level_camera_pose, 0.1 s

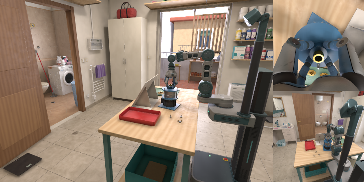R 315 386 1382, 0 100 0, -66 0 75, 43, tips 0 -30 157, 30 0 157, 0 32 157, -32 0 158. Base. Camera 585, 0 29 96, 100 1 0
R579596595500600500434500575043t500500500i500500500m500500500r500500500 B500500500

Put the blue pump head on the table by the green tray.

R579596595500600500434500575027t500528485i459500474m500457474r544500473
